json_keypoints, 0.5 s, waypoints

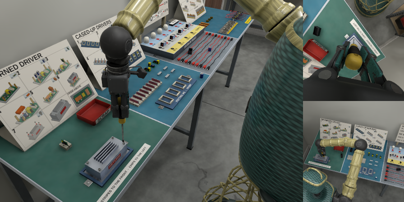R 562 176 220, 0 1 -100, -51 86 1, 31. Base. Camera 197 647 726, 37 -69 -62, -87 -49 3
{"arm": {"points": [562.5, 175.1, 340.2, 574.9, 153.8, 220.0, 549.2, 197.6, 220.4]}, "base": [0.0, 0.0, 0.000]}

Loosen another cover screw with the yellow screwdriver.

{"arm": {"points": [561.2, 174.8, 340.3, 547.9, 157.1, 220.2, 573.1, 194.9, 220.4]}}
